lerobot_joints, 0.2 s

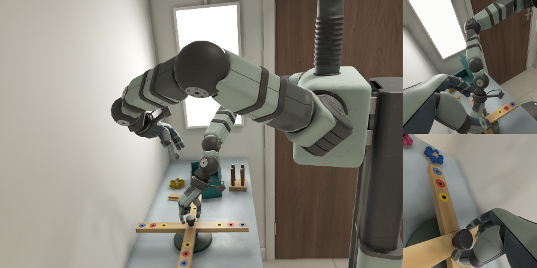R joints 82 13 60 91 24 25 -68, 472 50 93, -1 1 -100, 70 72 0, 28, tips 12 11 104, 13 67 106, 5 37 61, -8 34 54. L joints 134 38 35 95 12 -63 -67, 443 143 398, -47 -12 -88, -25 97 0, 53, tips 12 -7 105, 20 -72 106, 6 -72 105, -9 -34 55. Torso joints 813. Base. Camera 102 844 720, 33 -88 -34, -94 -32 -8
{"right_j1.pos": 81.9, "right_j2.pos": 12.8, "right_j3.pos": 60.0, "right_j4.pos": 90.6, "right_j5.pos": 23.7, "right_j6.pos": 25.1, "right_j7.pos": -68.2, "right_grip.pos": 35, "right_thumb_x.pos": 12.0, "right_thumb_y.pos": 11.3, "right_thumb_z.pos": 104.2, "right_index_x.pos": 13.3, "right_index_y.pos": 67.0, "right_index_z.pos": 105.7, "right_middle_x.pos": 5.2, "right_middle_y.pos": 36.8, "right_middle_z.pos": 61.2, "right_ring_x.pos": -8.2, "right_ring_y.pos": 33.9, "right_ring_z.pos": 54.0, "left_j1.pos": 134.1, "left_j2.pos": 38.1, "left_j3.pos": 35.4, "left_j4.pos": 94.8, "left_j5.pos": 11.9, "left_j6.pos": -63.0, "left_j7.pos": -67.5, "left_grip.pos": 65, "left_thumb_x.pos": 12.3, "left_thumb_y.pos": -6.5, "left_thumb_z.pos": 104.6, "left_index_x.pos": 19.5, "left_index_y.pos": -71.7, "left_index_z.pos": 105.8, "left_middle_x.pos": 5.7, "left_middle_y.pos": -71.9, "left_middle_z.pos": 105.5, "left_ring_x.pos": -8.7, "left_ring_y.pos": -33.6, "left_ring_z.pos": 55.0, "t1.pos": 812.7, "forward.pos": 0.0, "left.pos": 0.0, "turn_left.pos": 0.0}

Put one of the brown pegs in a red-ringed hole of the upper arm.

{"right_j1.pos": 82.2, "right_j2.pos": 12.7, "right_j3.pos": 60.2, "right_j4.pos": 90.8, "right_j5.pos": 24.0, "right_j6.pos": 25.1, "right_j7.pos": -67.9, "right_grip.pos": 34, "right_thumb_x.pos": 12.2, "right_thumb_y.pos": 11.4, "right_thumb_z.pos": 104.2, "right_index_x.pos": 13.3, "right_index_y.pos": 66.9, "right_index_z.pos": 105.7, "right_middle_x.pos": 5.2, "right_middle_y.pos": 36.1, "right_middle_z.pos": 62.1, "right_ring_x.pos": -8.2, "right_ring_y.pos": 33.6, "right_ring_z.pos": 55.3, "left_j1.pos": 134.1, "left_j2.pos": 38.1, "left_j3.pos": 35.4, "left_j4.pos": 94.8, "left_j5.pos": 11.9, "left_j6.pos": -63.0, "left_j7.pos": -67.5, "left_grip.pos": 65, "left_thumb_x.pos": 12.6, "left_thumb_y.pos": -6.0, "left_thumb_z.pos": 104.5, "left_index_x.pos": 19.3, "left_index_y.pos": -71.1, "left_index_z.pos": 105.7, "left_middle_x.pos": 5.7, "left_middle_y.pos": -71.8, "left_middle_z.pos": 105.5, "left_ring_x.pos": -8.7, "left_ring_y.pos": -33.7, "left_ring_z.pos": 54.6, "t1.pos": 812.7, "forward.pos": 0.1, "left.pos": -0.1, "turn_left.pos": 0.0}
